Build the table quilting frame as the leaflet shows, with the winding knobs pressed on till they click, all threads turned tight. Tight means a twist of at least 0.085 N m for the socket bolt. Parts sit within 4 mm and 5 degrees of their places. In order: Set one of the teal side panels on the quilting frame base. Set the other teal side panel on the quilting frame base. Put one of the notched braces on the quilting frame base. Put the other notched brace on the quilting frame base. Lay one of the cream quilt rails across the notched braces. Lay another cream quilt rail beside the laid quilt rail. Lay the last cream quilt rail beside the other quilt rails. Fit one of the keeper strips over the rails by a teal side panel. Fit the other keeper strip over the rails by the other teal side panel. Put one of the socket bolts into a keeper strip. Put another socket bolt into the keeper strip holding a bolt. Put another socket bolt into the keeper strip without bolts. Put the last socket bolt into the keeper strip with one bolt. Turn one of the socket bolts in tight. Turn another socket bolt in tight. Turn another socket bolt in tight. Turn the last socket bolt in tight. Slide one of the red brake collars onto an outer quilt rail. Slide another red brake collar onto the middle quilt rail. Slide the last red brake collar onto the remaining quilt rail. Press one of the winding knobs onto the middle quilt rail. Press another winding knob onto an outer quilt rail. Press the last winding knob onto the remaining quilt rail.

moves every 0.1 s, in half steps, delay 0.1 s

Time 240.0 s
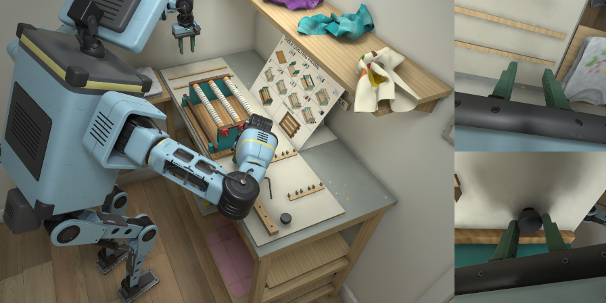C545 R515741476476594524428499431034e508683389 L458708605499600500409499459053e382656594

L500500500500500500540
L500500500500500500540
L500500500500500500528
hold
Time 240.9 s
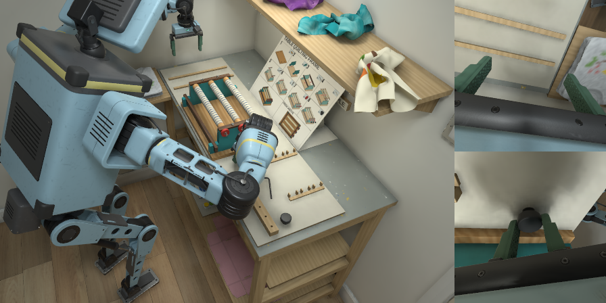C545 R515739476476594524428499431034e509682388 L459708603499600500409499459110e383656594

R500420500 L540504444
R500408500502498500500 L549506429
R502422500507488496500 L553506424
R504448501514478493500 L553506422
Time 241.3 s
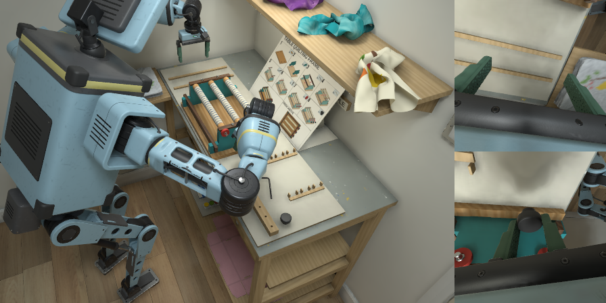C545 R515721476477594526430502428034e509678388 L469709589499600500409499459110e392656589

R505470503521466490500 L553508422
R505484503527456488500 L551512424
R505490503532450485500 L541522438
R505490503535450484500 L531532454
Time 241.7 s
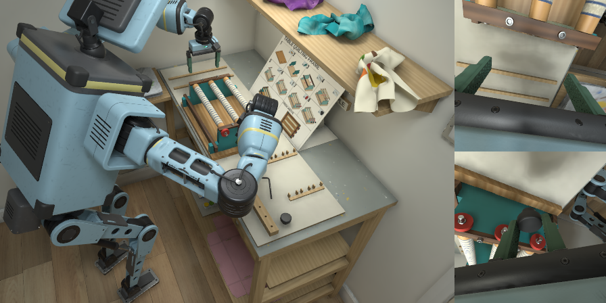C545 R516716477475590536457523413034e507676384 L480712573499600500409499459110e404658581

R503488503530454485500 L517538473
R502490500526462488500 L507536487
R502494500518472492500 L502522499
R502498500514478493500
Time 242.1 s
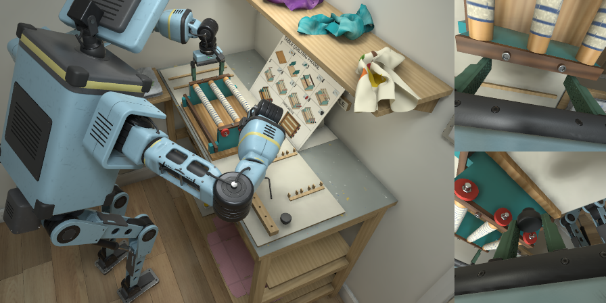C545 R516714477471584545486543411034e505674380 L482719569499600500409499459110e406662579

R501500502514480491500 L500500500
R504502501515480489500
R504504501523472483500
R505504503533462473500
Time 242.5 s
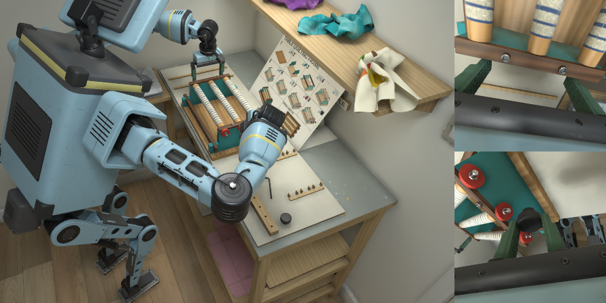C545 R517715477470580551506555417034e504673378 L482719569499600500409499459110e406662579

R508504502539456466500
R508504502542452463500
R508506502544450463500
R507506504544450463500
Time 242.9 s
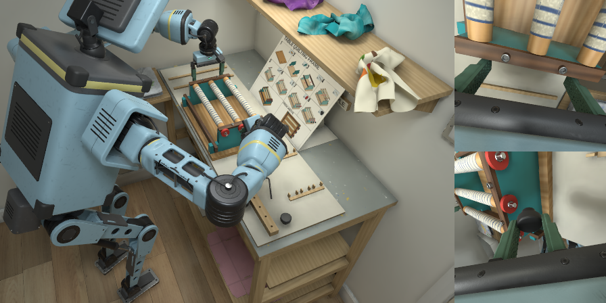C545 R519716478469570564548570447034e501670374 L482719569499600500409499459110e406662579

R505506503544452461500
R506506501545454459500
R508504502546458453500
R508504502546466451500
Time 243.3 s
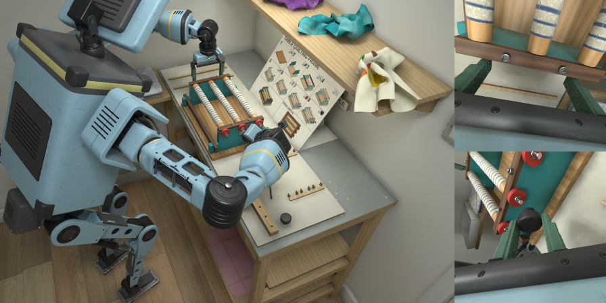C545 R520717479465557575580559492034e500670373 L482719569499600500409499459110e406662579

R508504500542472454500
R506504501536476461500
R503502503530478468500
R503502503525482473500
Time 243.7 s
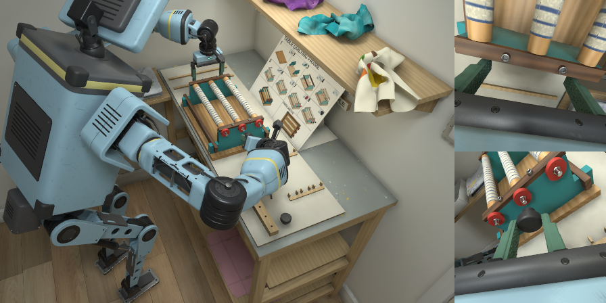C545 R522717479465545583592531522034e499670373 L482719569499600500409499459110e406662579

R502502500520486478500
R500502500517488479500
R500500502517488481500
R500500502516488485500
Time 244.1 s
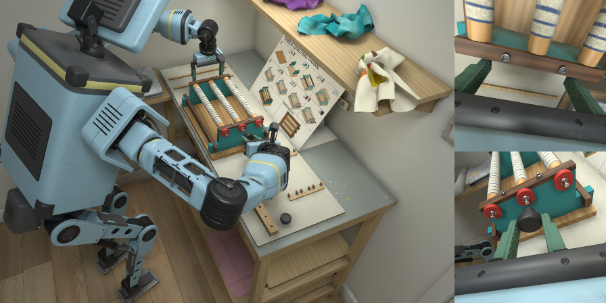C545 R522718479464538585593512534034e500671373 L482719569499600500409499459110e406662579

R501500502514490485500
R499500506511492486500
R494502517508494492500
R490502526
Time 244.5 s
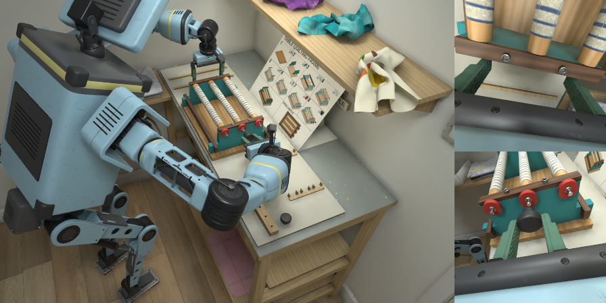C545 R521718481462534586591500541034e501674375 L482719569499600500409499459110e406662579

R493500519500500500500
R498500508
hold
hold
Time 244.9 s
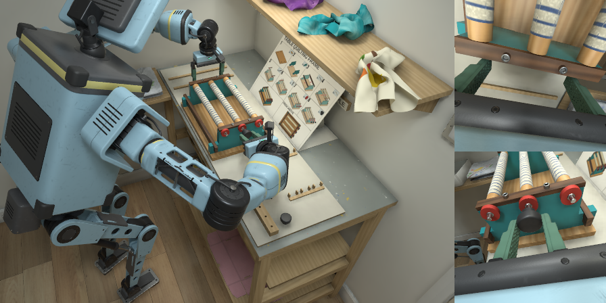C545 R521718484462534586591500541034e501675376 L482719569499600500409499459110e406662579

hold
R500500502 L500500498
R497500503 L501500496500500498500
R496500507
R496500509
R496500509
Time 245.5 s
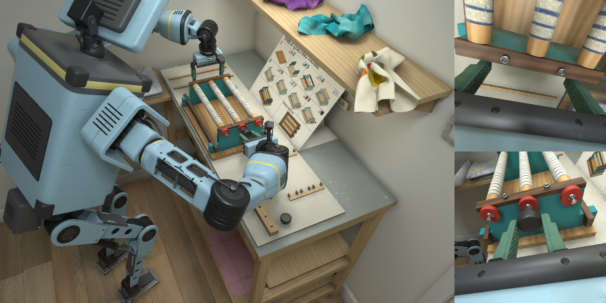C545 R520718485462534586591500541034e501676376 L482719569500600500409500459110e406662579

R496500509 L500500500
R496500509 L500500498
R496500509 L501500496
R496500509 L501500496
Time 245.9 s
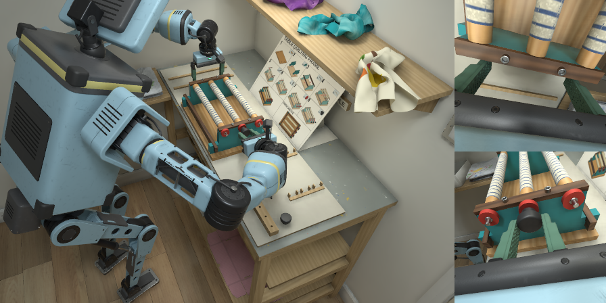C545 R519718487461534586591500541034e502677377 L482719569500600500409500459110e406662579

R496500509 L501500496
R495500511 L503500495
R492500515 L504500491
R490500518 L505500489
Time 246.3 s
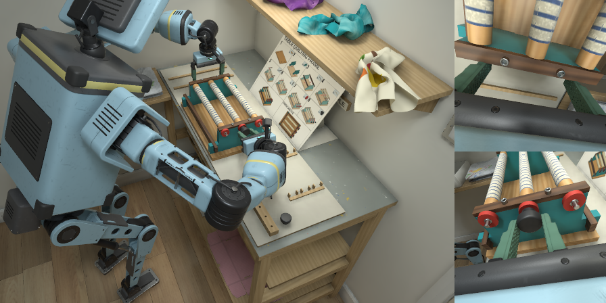C545 R519718487462535586591500541034e502677377 L482719568499600501409500459110e406662579

R489500520 L505500487
R489500520
R490500518
R490500514 L505500487
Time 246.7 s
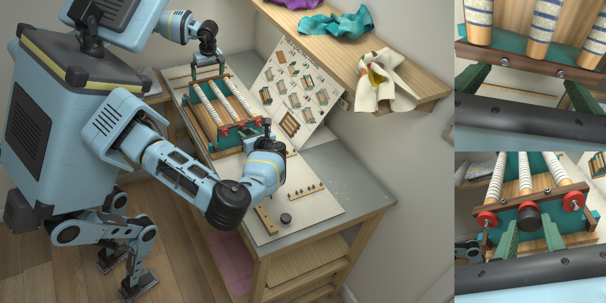C545 R519718488462535586591500541034e502678377 L482719569499600502409500459110e406662579

R493500511 L505500489
R494500507 L504500493
R495500503 L503500495
R498500500 L501500496
R501500496 L500500500
R502500492 L500500502
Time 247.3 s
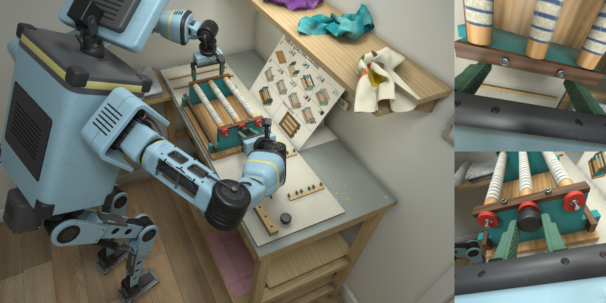C545 R519718487462534586591500541034e502677377 L482719568500600501409500459110e406662579

R504500491 L499500504
R502500492
hold
hold
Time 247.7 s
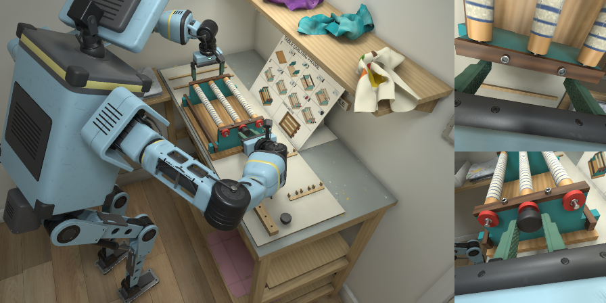C545 R519718486462534586591500541034e502676376 L482719569500600500409500459110e406662579

hold
R501500496500500500514
hold
hold
hold
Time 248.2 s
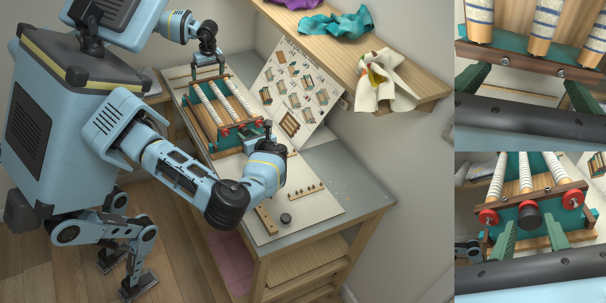C545 R520718486462534586591500541048e502676376 L482719569500600500409500459110e406662579

R505500489
R514500468
R514506448495494486500
R505516433484484465500
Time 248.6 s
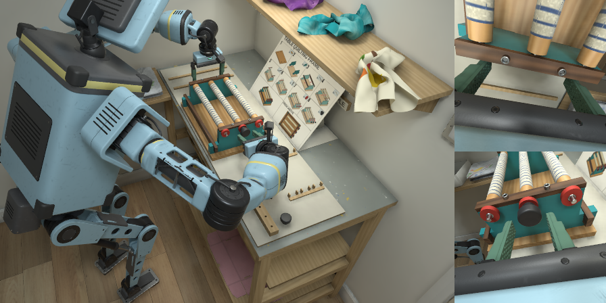C545 R521718481462535586591499541048e500673374 L482719569500600500409500459110e406662579

R497522427475478449500
R493524426473474442500
R493526424470470444500 L498500500
R494524422467464447500
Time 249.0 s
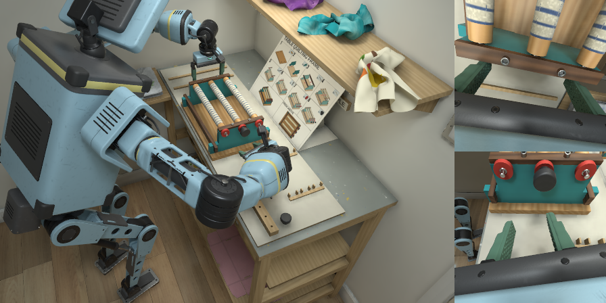C545 R521723465467563570577475558048e495660368 L482719569500600500409500459110e406662579

R492524422467460449500
R494522422466458451500
R494520421465458457500
R494520421462456460500e481462495
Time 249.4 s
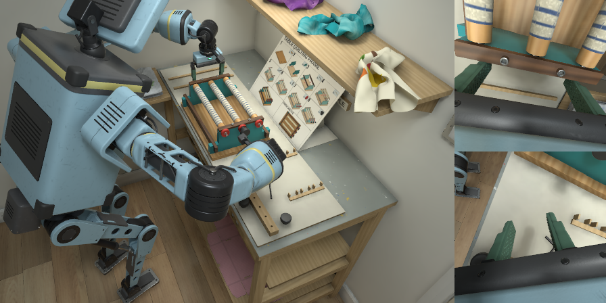C545 R519728448480588542544470584048e489648366 L482719569500600500409500459110e406662579

R494522422461454464500
R495524425462452470500
R497522436464458477500
R497520452473470483500
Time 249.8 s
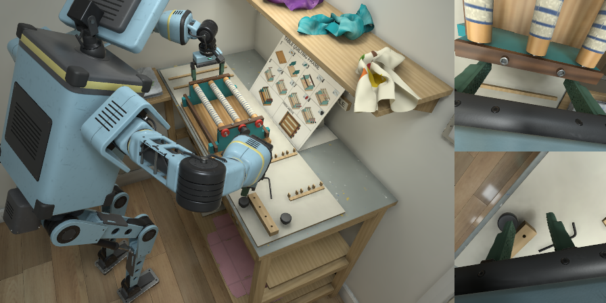C545 R518733431494599511506490599048e487642366 L482719569500600500409500459110e406662579

R499514471484482490500
R499504487493492496500
hold
R500500500
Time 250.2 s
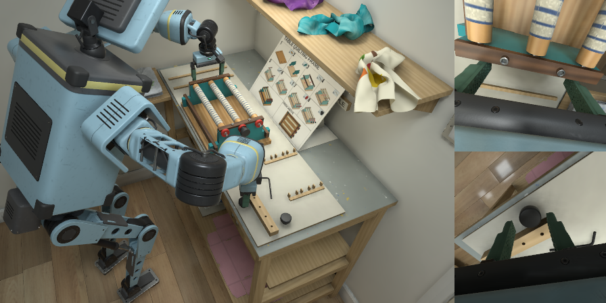C545 R518735426500600500494500600048e487641367 L482719569500600500409500459110e406662579

hold
hold
R502514500
R502526500
R501530502
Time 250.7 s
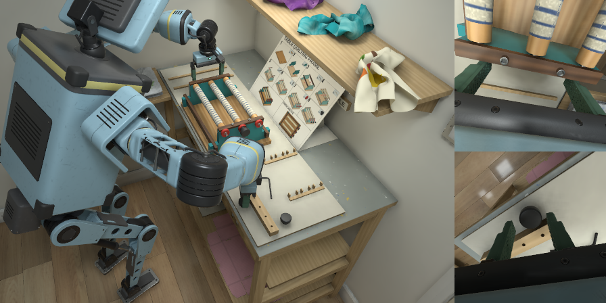C545 R518738426500600500494500600048e489643367 L482719569500600500409500459110e406662579

R500526502
R498514500
hold
R500500500
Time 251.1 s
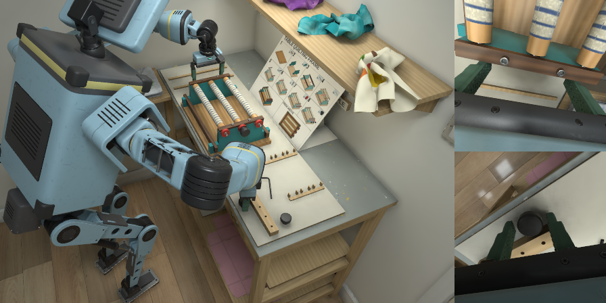C545 R518741426500600500494500600048e490645368 L482719569500600500409500459110e406662579

hold
R500500500500500500460
R500500500500500500460
R500500500500500500460
hold
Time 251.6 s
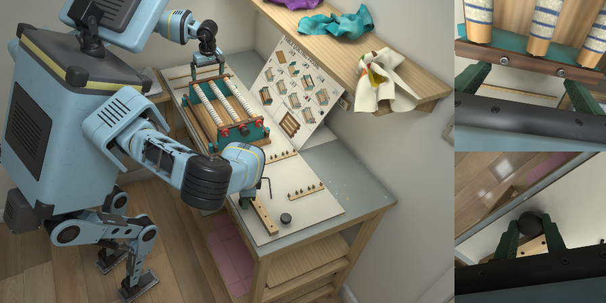C545 R518742426500600500494500600034e490645368 L482719569500600500409500459110e406662579

R500496500
R500476502
R498454508502502500500
R493456523516514510500
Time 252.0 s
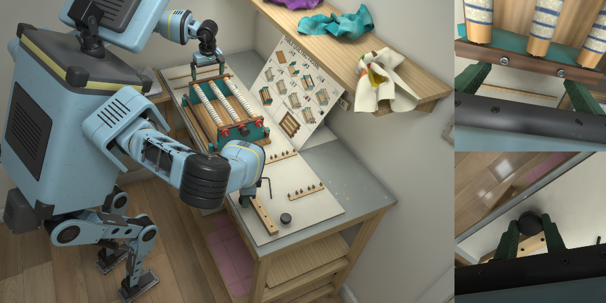C545 R518736427500600500494500600034e488642367 L482719569500600500409500459110e406662579

R489468538532528520500
R488476551543540529500
R485478562547544536500
R484480568548542542500
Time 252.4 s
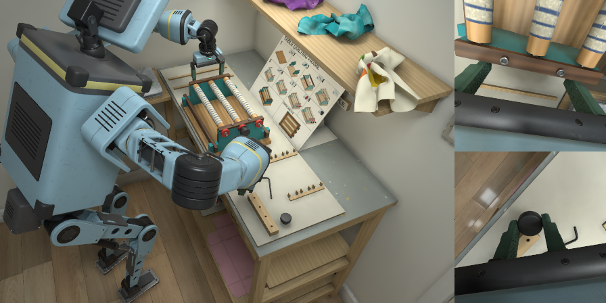C545 R515730437484594531524473593034e485642364 L482719569500600500409500459110e406662579

R484482568545540545500
R484480566543538551500
R485478564542536555500
R485476564542532557500
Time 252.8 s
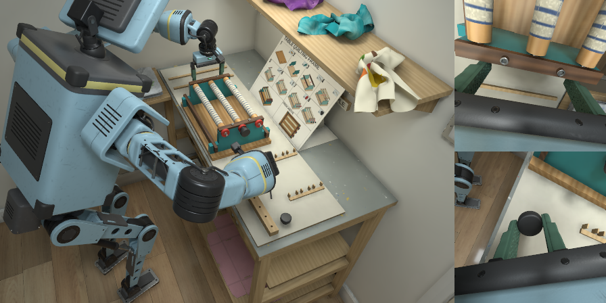C545 R511726452467568566561462569034e487652363 L482719569500600500409500459110e406662579

R485476562540528559500
R485476562537522562500
R486474560536516566500
R487474556536514566500
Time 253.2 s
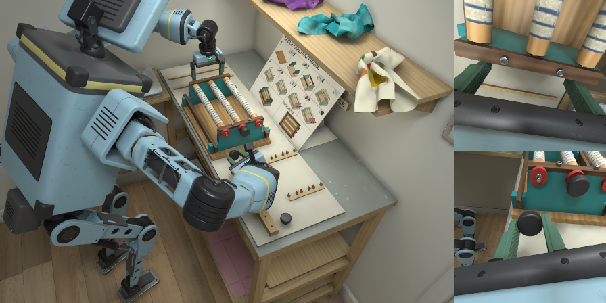C545 R508721466458527586586481548034e493663367 L482719569500600500409500459110e406662579

R490476553533512559500
R489484549522508538500
R486494544509504514500
R488498526
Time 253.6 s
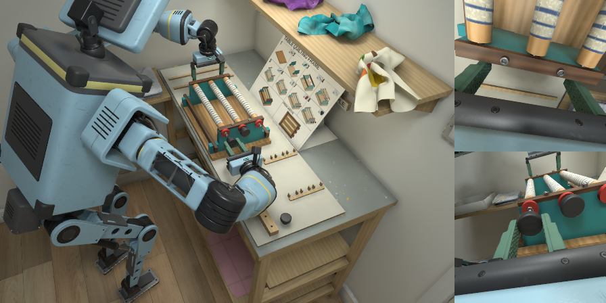C545 R506717476459500591591500541034e498672372 L482719569500600500409500459110e406662579

R496498507500500500500
R500500500
R500500500
hold
R500500502
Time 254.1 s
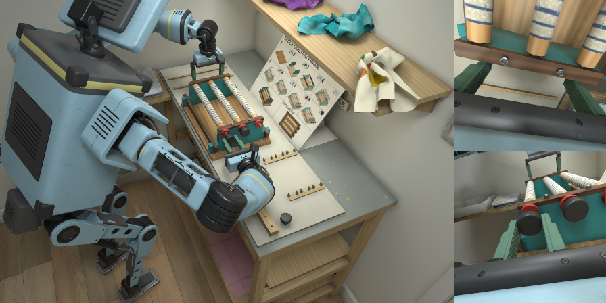C545 R505717478459500591591500541034e498672372 L482719569500600500409500459110e406662579

R499500504
R497500505
R496500507
R496500509
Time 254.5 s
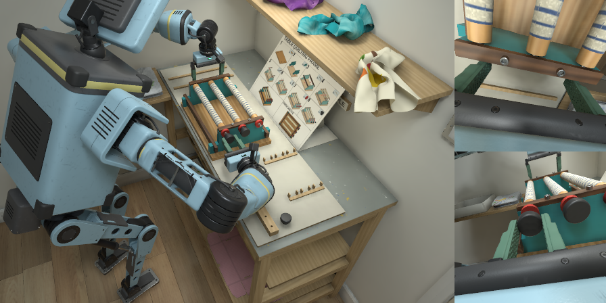C545 R504717479459500591591500541034e499673372 L482719569500600500409500459110e406662579

R496500509
R496500509 L500500498
R496500509 L503500497
R496498509 L503500495
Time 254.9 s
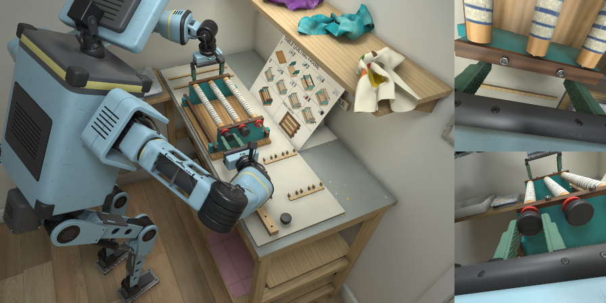C545 R504717481459500591591500541034e499674373 L482719568500600500409500459110e406662579

R496498509
R493500513 L502500492
R492500515 L504500491498500500500
R492500517 L505500487
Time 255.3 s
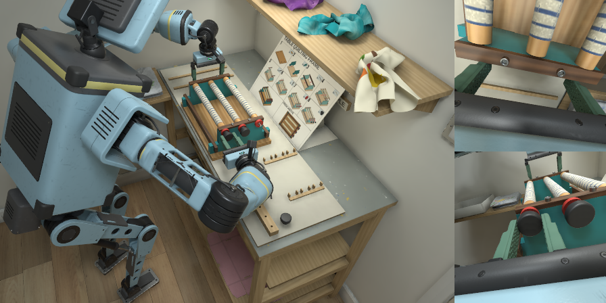C545 R503717481459500591591500541034e499674373 L482719569499600501408500460110e406662579

R490500518 L506500485
R490500518
hold
R492500515
R494500509 L505500489
R495500505
